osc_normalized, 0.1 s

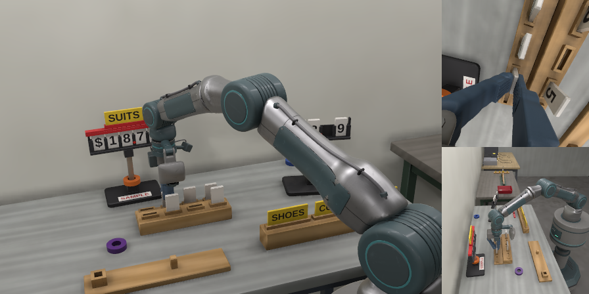R 752 119 61, 0 0 -100, -97 26 0, 6. Base. Camera -397 604 747, 79 -46 -40, -52 -86 -4

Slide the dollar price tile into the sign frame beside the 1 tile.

[-0.001, 0.000, 0.026, 0.000, 0.000, 0.000, 1.00, 0.000, 0.000, 0.000]
